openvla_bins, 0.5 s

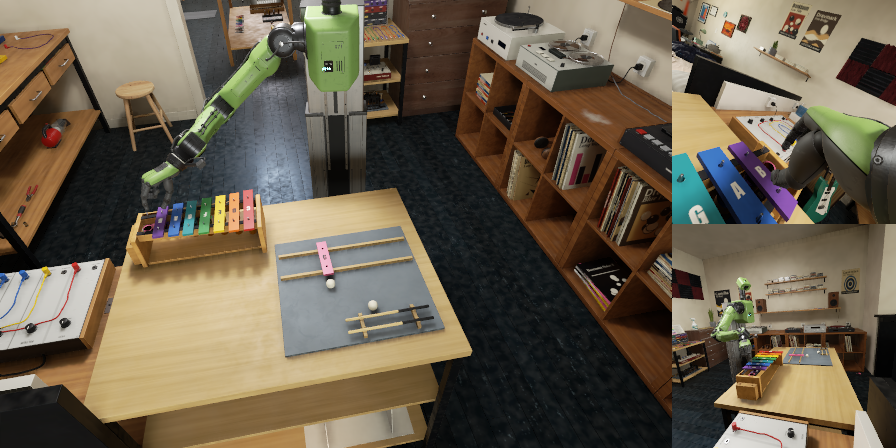R -565 -58 1274, -22 91 36, -74 8 -67, 21, tips 14 22 124, 15 73 126, 6 43 74, -10 40 66. Base. Camera 981, -3 -74 -68

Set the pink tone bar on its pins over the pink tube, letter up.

133 117 138 120 65 107 55 128 128 128 128 128 128 128 128 128 128 128 128 128 128 128
